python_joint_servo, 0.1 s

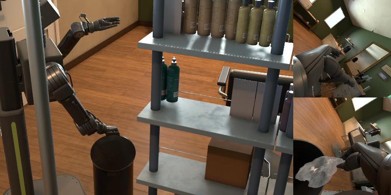R joints 27 -5 -88 53 -35 -53 76, 439 107 488, 38 -18 -91, 84 48 26, 0, tips 12 30 105, 17 41 105, 3 39 105, -10 38 102, -24 40 92. L joints 22 50 7 141 26 -57 130, 496 255 1142, 71 -69 15, -69 -72 -4, 81, tips 13 10 103, 18 -89 104, 3 -89 105, -11 -90 102, -24 -88 86. Torso joints 592. Camera -182 -1747 1716, 36 82 -44, 92 -39 2
right.servo_j([0.467, -0.091, -1.528, 0.933, -0.616, -0.932, 1.325])
right.gripper.move(0.000)
right.move_thumb(0.012, 0.030, 0.105)
right.move_index(0.017, 0.041, 0.105)
right.move_middle(0.003, 0.039, 0.105)
right.move_ring(-0.010, 0.038, 0.102)
right.move_little(-0.024, 0.040, 0.092)
left.servo_j([0.392, 0.871, 0.114, 2.452, 0.452, -0.996, 2.261])
left.gripper.move(0.081)
left.move_thumb(0.013, 0.010, 0.103)
left.move_index(0.018, -0.089, 0.104)
left.move_middle(0.003, -0.089, 0.105)
left.move_ring(-0.011, -0.090, 0.102)
left.move_little(-0.024, -0.088, 0.086)
torso.move(0.592)

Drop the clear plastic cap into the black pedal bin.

right.servo_j([0.468, -0.090, -1.528, 0.930, -0.616, -0.928, 1.327])
right.move_thumb(0.014, 0.045, 0.100)
right.move_index(0.017, 0.034, 0.101)
right.move_middle(0.004, 0.035, 0.103)
right.move_little(-0.023, 0.041, 0.092)
